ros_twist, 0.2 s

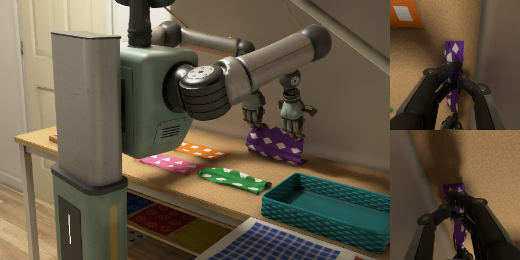R 692 -98 912, 36 2 -93, -93 -4 -36, 0, tips 0 -8 145, 23 -4 144, 0 9 149, -23 -4 144. L 678 76 915, 36 3 -93, 93 4 36, 0, tips 0 3 144, 23 4 144, 0 -12 150, -23 3 144. Base. Camera -658 -968 1373, 66 69 -28, 73 -69 3

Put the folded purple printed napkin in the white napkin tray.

right_twist: {linear: {x: -0.074, y: -0.004, z: -0.062}, angular: {x: 0.01, y: 0.15, z: 0.00}}
right_gripper: {position: 0.000}
right_thumb: {thumb_x: 0.000, thumb_y: 0.000, thumb_z: 0.000}
right_index: {index_x: 0.000, index_y: 0.000, index_z: 0.000}
right_middle: {middle_x: 0.000, middle_y: 0.000, middle_z: 0.000}
right_ring: {ring_x: 0.000, ring_y: 0.000, ring_z: 0.000}
left_twist: {linear: {x: -0.076, y: -0.005, z: -0.067}, angular: {x: -0.04, y: 0.16, z: -0.01}}
left_gripper: {position: 0.000}
left_thumb: {thumb_x: 0.000, thumb_y: 0.000, thumb_z: 0.000}
left_index: {index_x: 0.000, index_y: 0.000, index_z: 0.000}
left_middle: {middle_x: 0.000, middle_y: 0.000, middle_z: 0.000}
left_ring: {ring_x: 0.000, ring_y: 0.000, ring_z: 0.000}
cmd_vel: {linear: {x: 0.000, y: 0.000}, angular: {z: 0.00}}
